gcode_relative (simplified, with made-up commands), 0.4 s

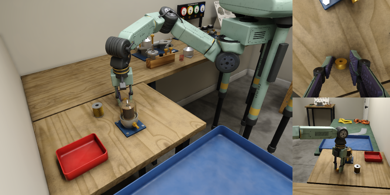R 761 89 27, -1 -14 -99, 100 -7 0, 35. Base. Camera 789 769 463, -15 -83 -54, -98 21 -5

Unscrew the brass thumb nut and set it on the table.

G91 G1 X0.0 Y0.0 Z0.0 A0.0 B0.0 C0.0 S14.8
